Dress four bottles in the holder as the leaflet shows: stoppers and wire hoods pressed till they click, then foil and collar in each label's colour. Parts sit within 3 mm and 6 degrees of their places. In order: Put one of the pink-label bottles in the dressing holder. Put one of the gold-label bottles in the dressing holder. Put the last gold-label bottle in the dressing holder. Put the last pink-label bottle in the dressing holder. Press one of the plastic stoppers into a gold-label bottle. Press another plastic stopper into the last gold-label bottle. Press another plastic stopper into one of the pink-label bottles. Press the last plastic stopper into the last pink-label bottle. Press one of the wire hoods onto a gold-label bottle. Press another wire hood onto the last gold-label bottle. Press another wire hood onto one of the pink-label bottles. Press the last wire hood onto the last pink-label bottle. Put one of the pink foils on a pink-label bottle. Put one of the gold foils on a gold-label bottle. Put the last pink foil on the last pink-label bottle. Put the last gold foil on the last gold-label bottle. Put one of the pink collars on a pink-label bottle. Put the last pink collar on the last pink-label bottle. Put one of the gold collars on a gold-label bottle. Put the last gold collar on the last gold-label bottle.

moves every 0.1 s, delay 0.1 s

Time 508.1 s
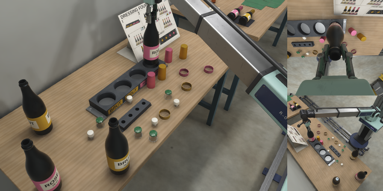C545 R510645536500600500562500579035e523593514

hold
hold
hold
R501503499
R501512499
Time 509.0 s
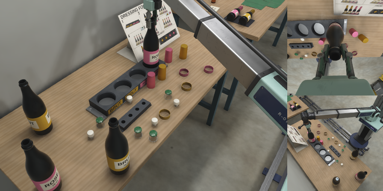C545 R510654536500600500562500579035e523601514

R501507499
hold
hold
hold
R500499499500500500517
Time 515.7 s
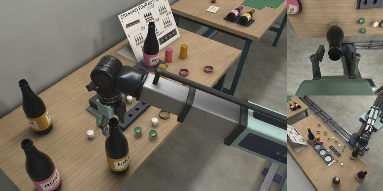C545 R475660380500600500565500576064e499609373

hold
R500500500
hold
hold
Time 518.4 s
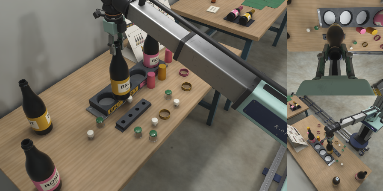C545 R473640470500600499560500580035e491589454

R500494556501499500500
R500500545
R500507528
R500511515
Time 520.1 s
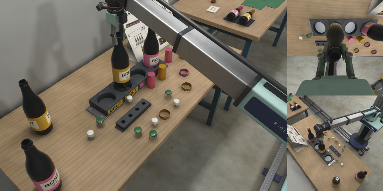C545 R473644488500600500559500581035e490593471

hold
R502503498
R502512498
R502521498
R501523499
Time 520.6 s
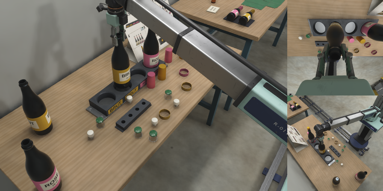C545 R473648488500600500559500581035e490597470

R501521499
R501515499
R500507499
hold
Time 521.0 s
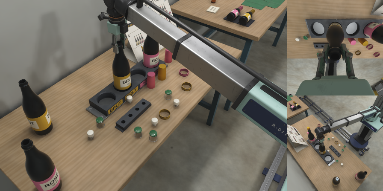C545 R473657488500600500559500581035e491604470

hold
hold
R501499499500499500517
hold
hold
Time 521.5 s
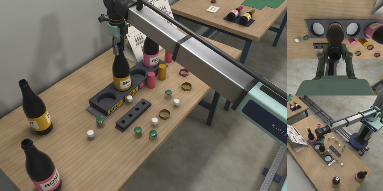C545 R473657488500600500559500581036e491605470

R500500500499500500500
R500502500
hold
hold
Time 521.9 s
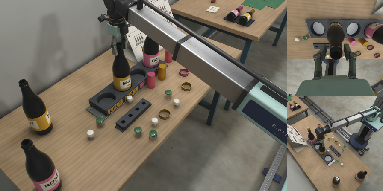C545 R473657488500600500559500581052e491605470

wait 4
R499501501
hold
hold
hold
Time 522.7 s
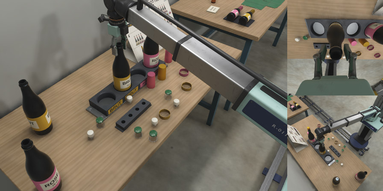C545 R473658488500600500559500581052e490605471

hold
R500488500
R500475500500500500512
R498460498501498501500
R494454496501496501500
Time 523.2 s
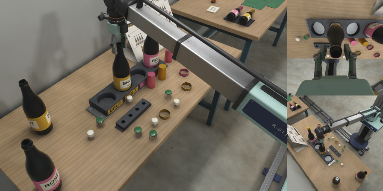C545 R473653488500600500559500581054e490599471

R483458489501494502500
R472470481501492502500
R459485472502490503500
R451496467502488503500
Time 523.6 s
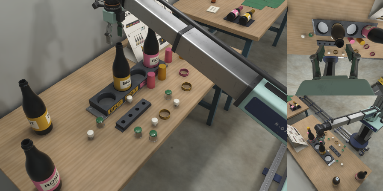C545 R466639483497600501552500585064e484588465

R446502463502487503500
R444504462502486504500
R444504462502486504500
R444504462501486505500
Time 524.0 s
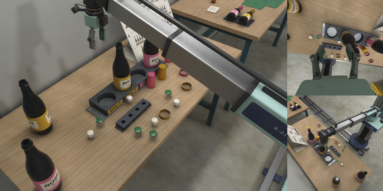C545 R448640471493600503538500593064e469589453

R444504462501485505500
R444504462501485505500
R444503461501485505500
R444503461501485505500
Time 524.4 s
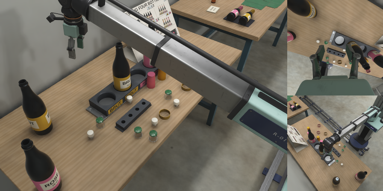C545 R428641457487599503521500598064e454591441

R444503462500486505500
R444504462500486505500
R444504462500486505500
R445504462500487505500
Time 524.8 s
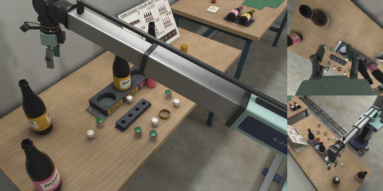C545 R408642444481598501503500600064e438592431

R448504463500488504500
R452504467499490503500
R462503474500492503500
R473501482500495502500
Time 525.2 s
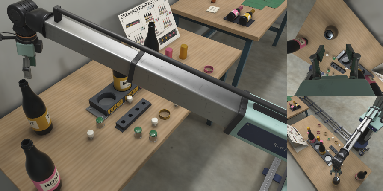C545 R390644432478597497489500599064e424593422

R485500489500497502500
hold
hold
hold
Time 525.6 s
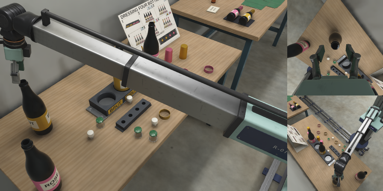C545 R385644428476597497486500599064e421594420

hold
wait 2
R500510501
R500521501
R500533501
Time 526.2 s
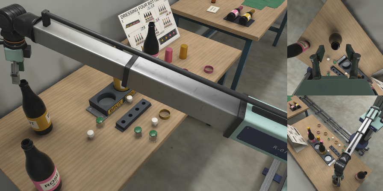C545 R385647428476597497486500599064e421596421

R500537500
R500534500
R500526500
R500515500
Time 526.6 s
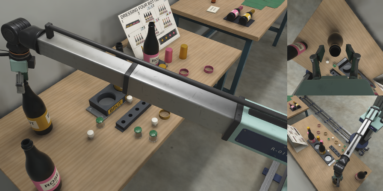C545 R385658428476597496486500599064e421607421

hold
hold
R500500500500500499460
hold
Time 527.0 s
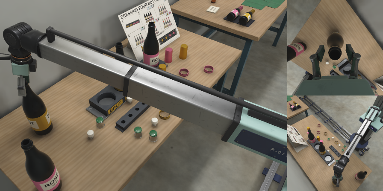C545 R385660428476597497486500599063e421608420

R500500500
hold
hold
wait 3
R501489500500502500500
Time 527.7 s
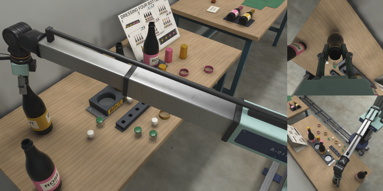C545 R385660428476597496486500599035e421608421

R503478501500506500500
R510463505500512500500
R520451510500516501500
R532451516500519501500
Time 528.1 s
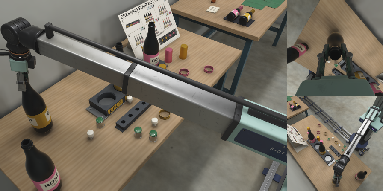C545 R387652430476597499497501600035e424601421

R541462521500521500500
R545473523501522500500
R546481523501522500500
R544485523500522501500
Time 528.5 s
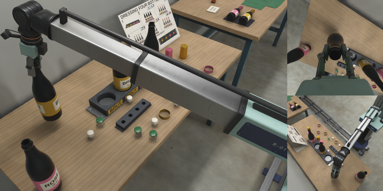C545 R401643437477597506523500597035e437592424

R544486523500522501500
R543486522500522500500
R543485521500522500500
R543485521500522500500
